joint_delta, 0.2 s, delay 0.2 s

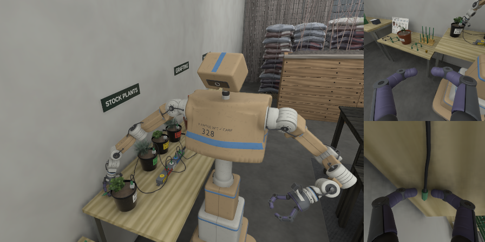R joints 15 57 -38 34 -32 -2 -19, 275 -709 2, 27 -23 -93, 41 90 -11, 25, tips 0 -22 130, 0 20 130. L joints -26 43 30 122 -69 15 126, 292 272 272, 45 -78 -43, -87 -50 0, 26, tips 0 21 130, 0 -21 131. Torso joints 656. Base. Camera 984 224 983, -82 -40 -42, -42 91 -5

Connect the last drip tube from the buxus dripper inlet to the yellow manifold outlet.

R511491493480502506492489t500507500i500496501 L501500499499500500500501t500501500i500500500 B500500500
